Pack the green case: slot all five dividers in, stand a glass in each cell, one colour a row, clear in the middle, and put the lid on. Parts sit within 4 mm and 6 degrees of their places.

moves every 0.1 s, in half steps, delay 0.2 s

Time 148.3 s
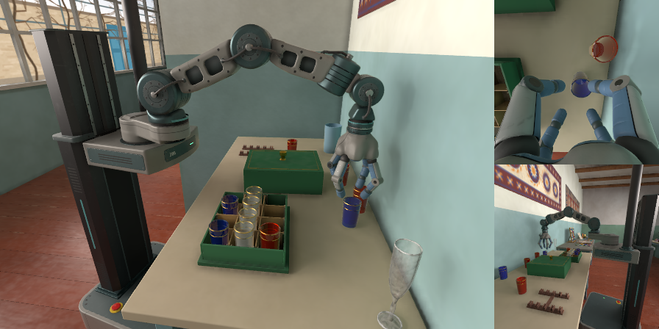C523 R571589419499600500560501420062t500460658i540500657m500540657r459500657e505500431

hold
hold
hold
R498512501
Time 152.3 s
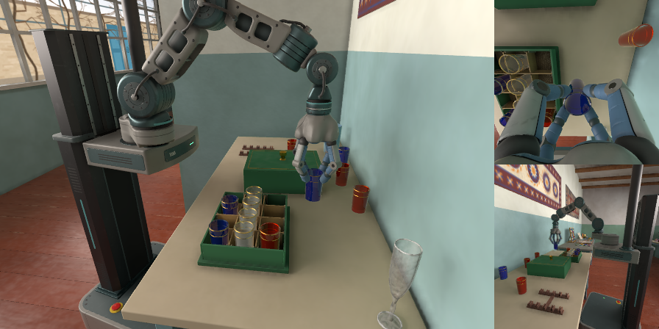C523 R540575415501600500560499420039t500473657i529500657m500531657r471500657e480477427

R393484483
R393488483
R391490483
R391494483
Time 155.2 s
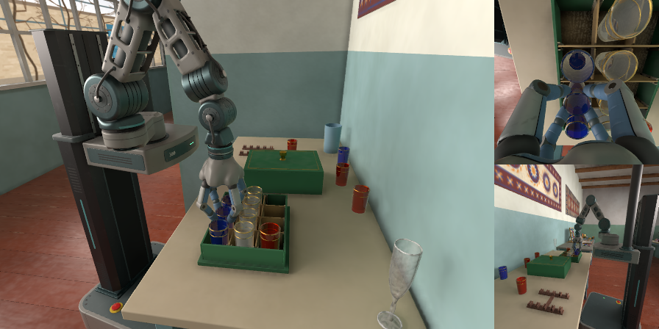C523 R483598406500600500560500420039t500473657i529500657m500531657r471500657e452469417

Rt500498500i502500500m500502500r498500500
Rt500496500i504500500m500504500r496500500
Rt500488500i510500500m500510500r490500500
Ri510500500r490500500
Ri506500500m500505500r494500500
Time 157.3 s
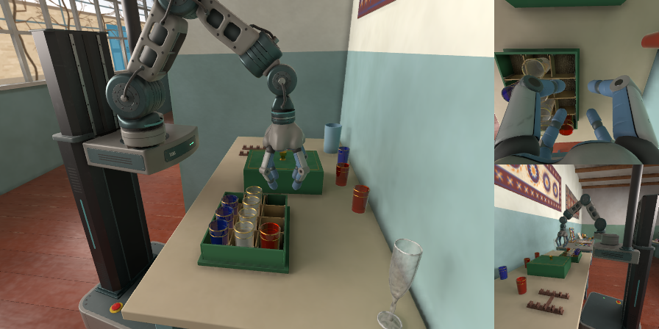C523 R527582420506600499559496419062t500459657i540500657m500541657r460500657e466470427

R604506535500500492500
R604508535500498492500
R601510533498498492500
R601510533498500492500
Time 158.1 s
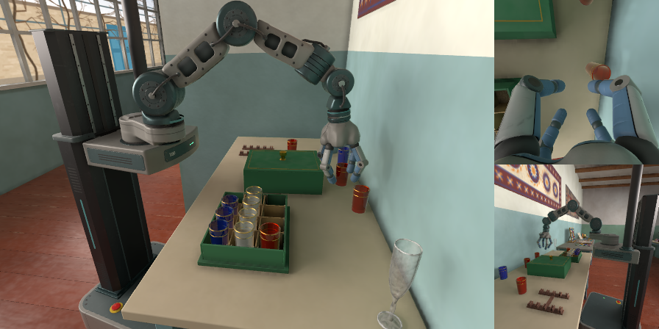C523 R571585434515599498558489420062t500459657i540500657m500541657r460500657e495486438

R548522515
R527518509
R511510503
hold
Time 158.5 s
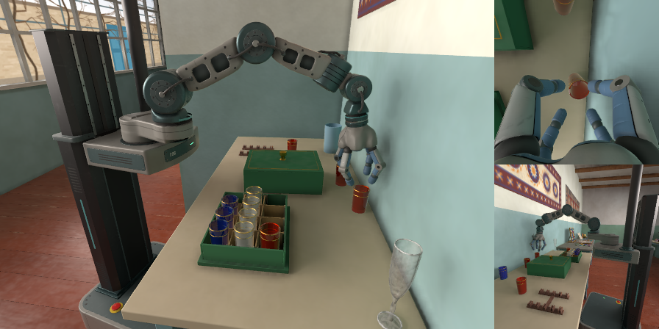C523 R584590439516599497558488420062t500459657i540500657m500541657r460500657e506496443

hold
hold
R504510499
R510524497
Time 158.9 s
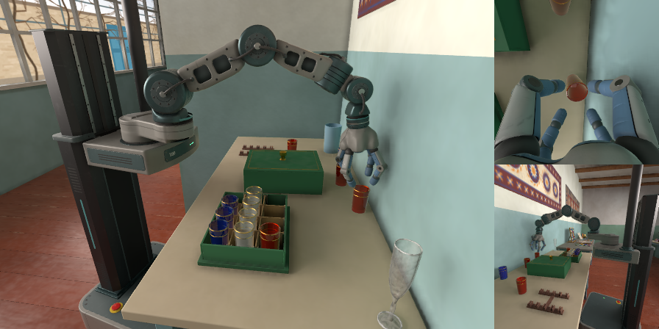C523 R584590439517599497558488420062t500459657i540500657m500541657r460500657e507498443

R510540497
R508548498e512538497
R504540501
R502526499
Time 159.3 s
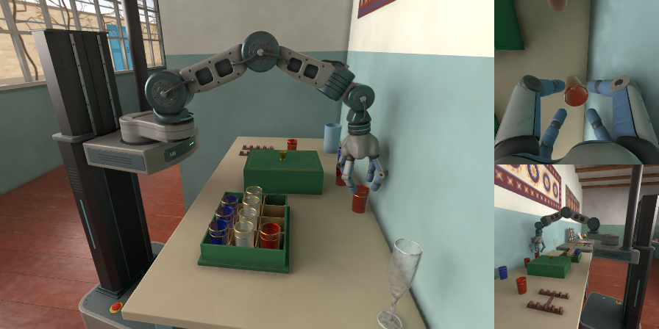C523 R586596439517599497558488420062t500459657i540500657m500541657r460500657e509502443

R502512499
hold
hold
hold
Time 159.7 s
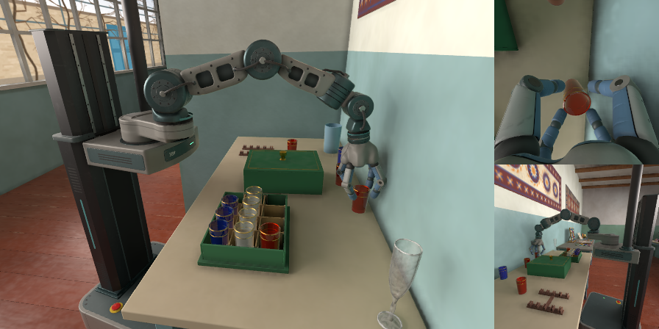C523 R586601439517599497558488420062t500459657i540500657m500540657r460500657e510506443

Rt500504500i496500500m500495500r504500500
hold
Rt500504500m500495500r504500500
Rt500504500i497500500m500495500r504500500
Rt500504500i497500500m500495500r504500500
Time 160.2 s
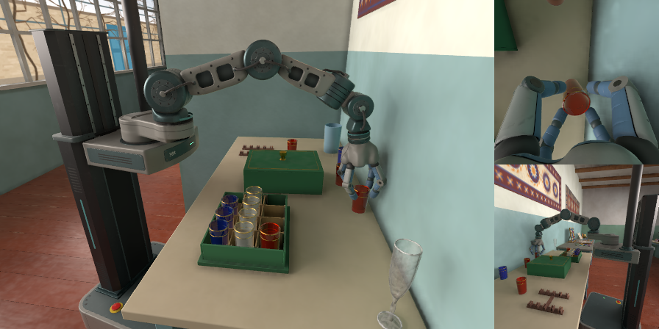C523 R587601439517598497558488420055t500463657i537500657m500536657r463500657e510506443

Rt500504500i497500500m500495500r504500500
Rt500504500i497500500m500495500r504500500
Rt500504500i497500501m500495500r504500500
Rt500499500i497500501m500500499r499500500
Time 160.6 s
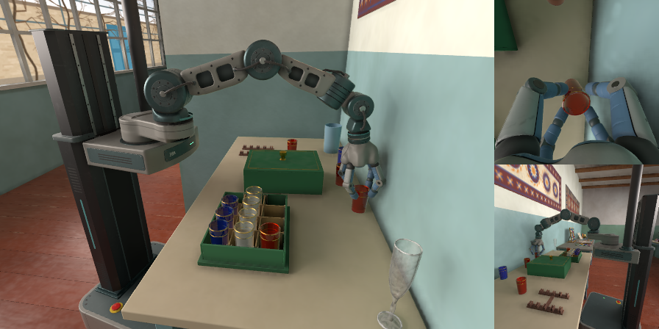C523 R587601439517599497558488420045t500467657i534500657m500531658r467500657e511506443

Ri496500500m500500499r499500500
Ri495500500
Rt500501500i498500500m500498500r502500500
Rt500505499i493500498m500492498r508500498
Rt500509497i488500495m500486495r514500495
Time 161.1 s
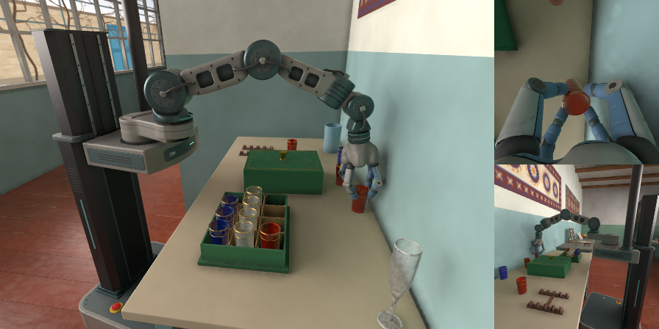C523 R587601439517599497558488420046t500467657i530500658m500531657r466500658e511506443

Rt500510496i485500493m500484493r516500493
Rm500485494r516500494
R498488499r515500494
R495466497
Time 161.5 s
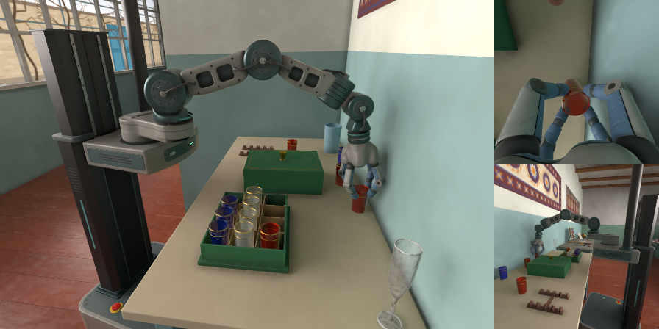C523 R587601439517599497558488420041t500469657i528500657m500529657r468500657e511506443

R483444490
R463430481
R444428470
R429436462
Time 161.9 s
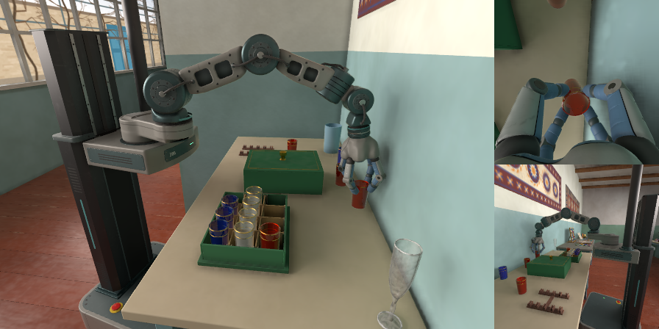C523 R585595438517598497558488420041t500469656i528500657m500529657r468500657e508502442

R417448457
R412456454
R410464453
R409472451
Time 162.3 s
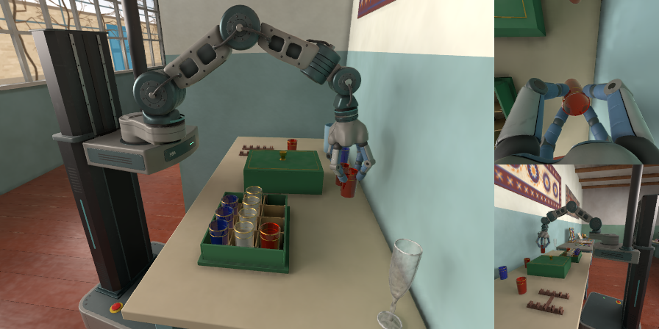C523 R571582431518598497558487420041t500469656i528500657m500529657r468500657e495486436

R407478452
R405482452
R405486452
R405490450
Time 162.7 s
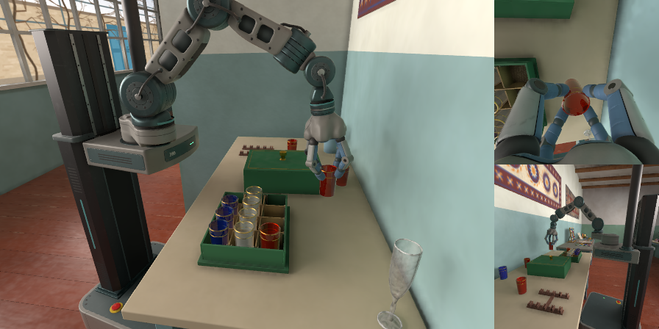C523 R552576420518598497558487420041t500469656i528500657m500529657r468500657e479475430

R407496450e425480472
R407502450
R411512453
R424522459
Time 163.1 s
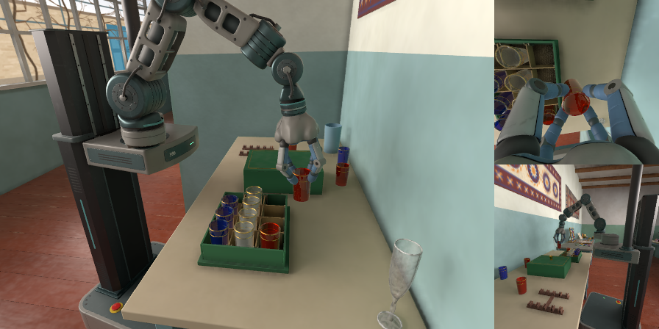C523 R532574410518598497558487420041t500469656i528500657m500529657r468500657e463469424

R444532472
R466536483
R485528492
hold
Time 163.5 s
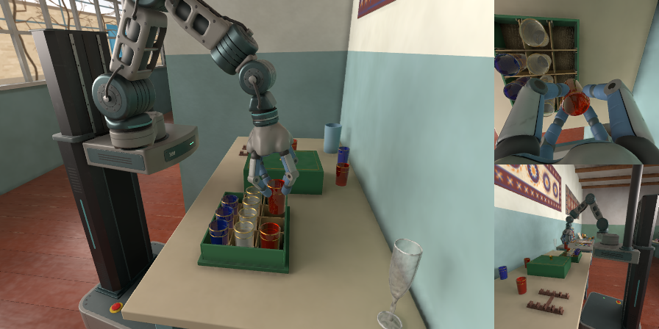C523 R516578402517598497558487420041t500469656i528500657m500529657r468500657e453467420

hold
hold
R500500500
R500502500
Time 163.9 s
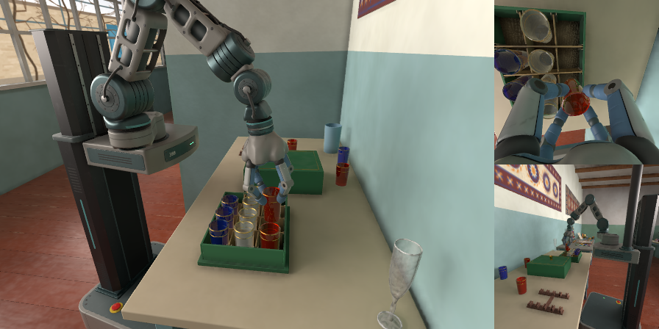C523 R514582401517599497558488420041t500469656i528500657m500529657r468500657e454468418

R500518500
R502536501498500501500
R502554501
R500560500
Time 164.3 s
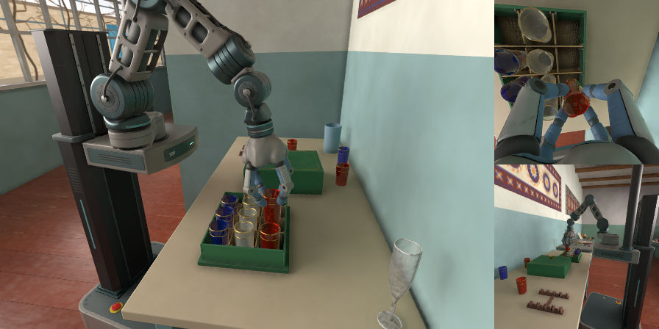C523 R514585401517599497558488420041t500469656i528500657m500529657r468500657e455469418

R498552499
R500538500
R501524502t500508497i487500495
R500514500
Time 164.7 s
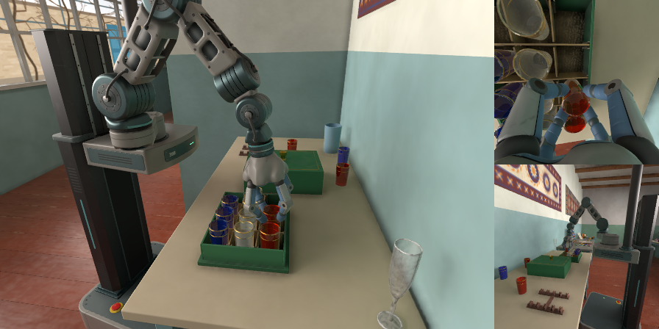C523 R515596401516599497558487420041t500469656i528500657m500529657r468500657e462474416

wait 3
R498502501t500504499i493500498m500492498r508500498
Rt500499500i499500500m500501500r499500500
Rt500498500i502500500m500502500r498500500
Rt500496500i504500500m500504500r496500500
Rt500492500i510500500m500510500r493500500
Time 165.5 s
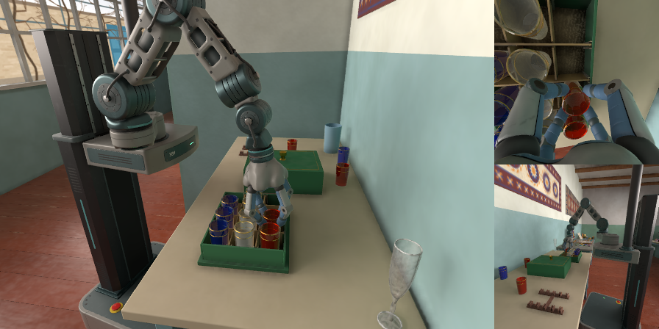C523 R515599401517599496558487420042t500468657i529500657m500530657r468500657e464476416

Ri511500500
Rt500496501i507500500
hold
R500486500
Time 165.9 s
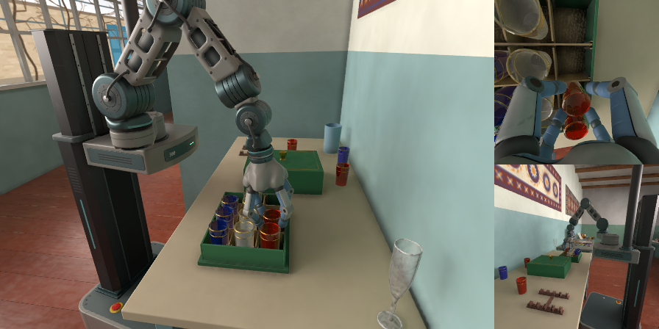C523 R515599401517599496558487420058t500461657i537500657m500538658r462500657e465476416

R500464500
R505444505
R513432515
R531434535501500502500
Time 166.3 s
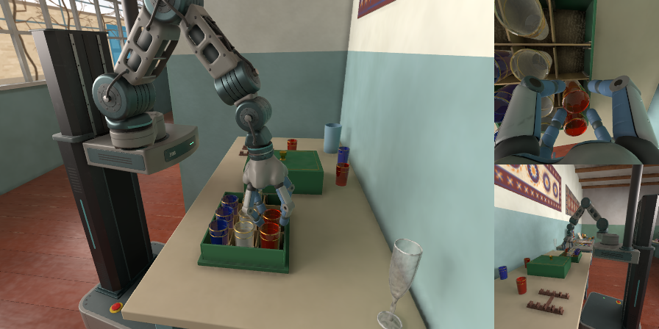C523 R515596401517599496558487420062t500460658i540500657m500541658r460500657e462474416

R552446558
R568466576501500504500
R574484585499500504500e547512541
R575496587499500504500
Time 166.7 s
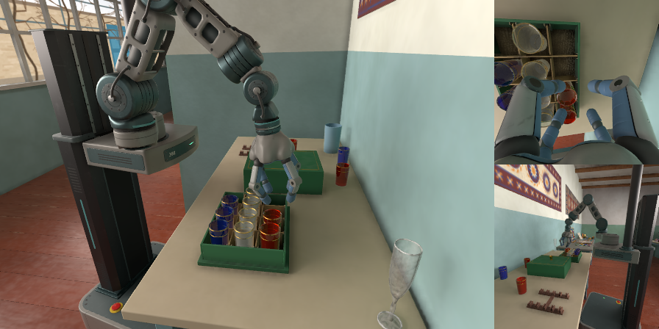C523 R521583408516599497558488420062t500460658i540500657m500541658r460500657e459469422

R573502587502500506500
R575504587502500506500
R577504588502500506500
R575504587502500506500
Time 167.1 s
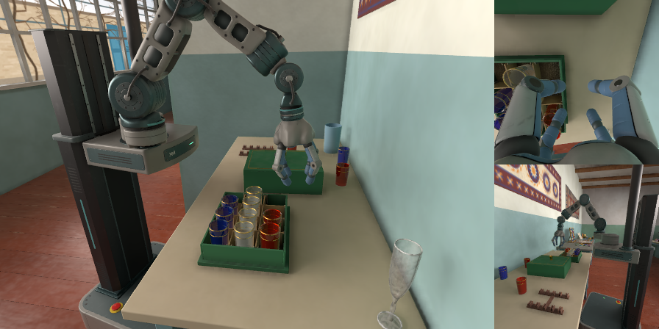C523 R536581425513599497559490420062t500460658i540500657m500541657r460500657e471472431

R575506587502500506500
R575506587502500506500
R575508587502500506500
R575510587502500506500
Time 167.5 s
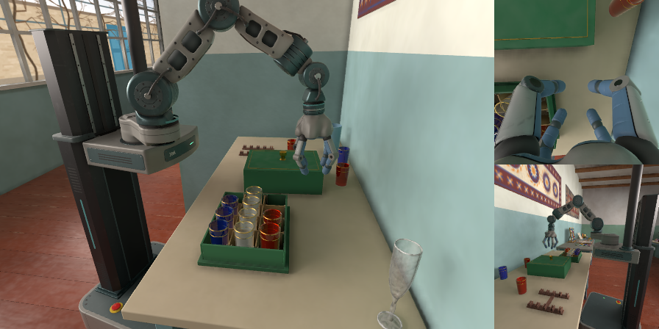C523 R552582444508600498559494419062t500460658i540500657m500541657r460500657e486478441

R575512587502500506500
R575512587501498504500
R574516585501498502500
R571518580501500502500
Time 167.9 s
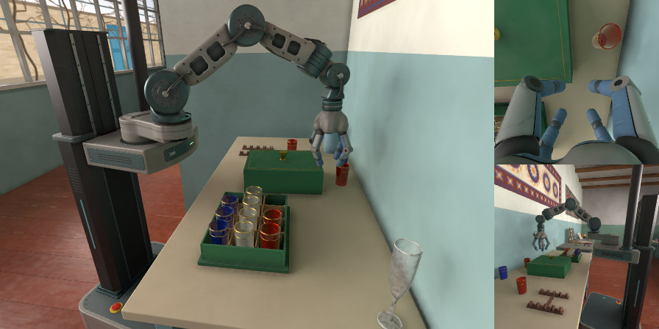C523 R567583462502600499559498419062t500460658i540500657m500541658r460500657e501488453

R565522573
R553524560
R535528542
R519522522
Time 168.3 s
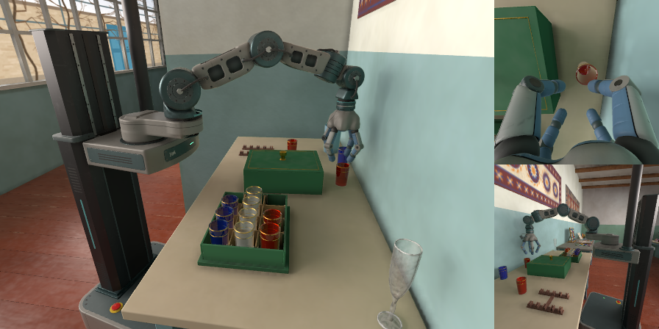C523 R582587479500600500559500420062t500460658i540500657m500541658r460500657e514502467

R509510508
hold
hold
R500500500
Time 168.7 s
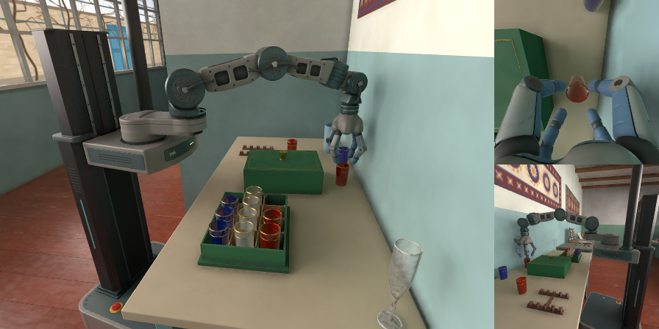C523 R587592485500600500559500419062t500460658i540500657m500541658r460500657e518510473

hold
hold
R502512499
R502524499e503524497
R502534499e506530498
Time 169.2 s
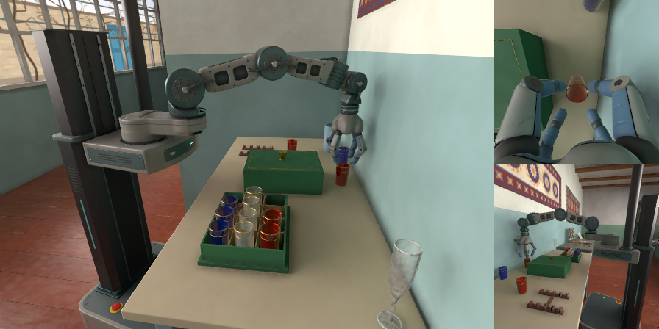C523 R587592485501600500559500420062t500460658i540500657m500541658r460500657e518510473

R500536500e504524501
R500532500e504518501
R500522500e504514501
R499512498e502506499
